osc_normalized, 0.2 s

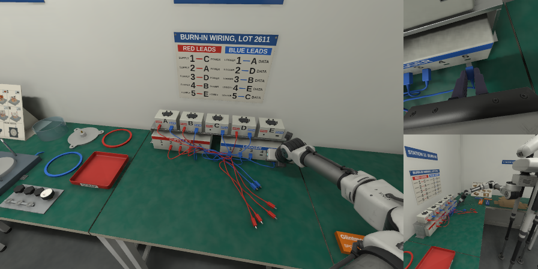R 865 -248 45, 55 -1 -84, -2 -100 -1, 16. Base. Head 7 39. Camera 255 11 658, 77 10 -63, 13 -99 0

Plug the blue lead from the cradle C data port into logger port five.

[0.056, 0.003, -0.008, -0.002, 0.014, -0.014, 1.00, 0.000, 0.000, 0.000, 0.000, 0.000]
